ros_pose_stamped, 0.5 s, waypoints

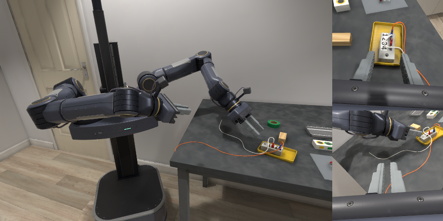R 477 285 201, -32 88 -35, 93 22 -28, 9. L 495 577 74, 64 45 -62, 58 -82 1, 42. Camera 1039 102 445, -91 18 -38, 22 97 -6
right_pose: {position: {x: 0.4770, y: 0.2848, z: 0.2010}, orientation: {x: -0.569, y: -0.594, z: -0.254, w: 0.509}}
right_gripper: {position: 0.0089}
left_pose: {position: {x: 0.4949, y: 0.5775, z: 0.0742}, orientation: {x: -0.857, y: -0.272, z: -0.417, w: 0.130}}
left_gripper: {position: 0.0422}

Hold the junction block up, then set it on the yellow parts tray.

right_pose: {position: {x: 0.4773, y: 0.2848, z: 0.2008}, orientation: {x: -0.569, y: -0.594, z: -0.254, w: 0.509}}
right_gripper: {position: 0.0094}
left_pose: {position: {x: 0.4786, y: 0.5655, z: 0.1257}, orientation: {x: -0.857, y: -0.273, z: -0.417, w: 0.129}}
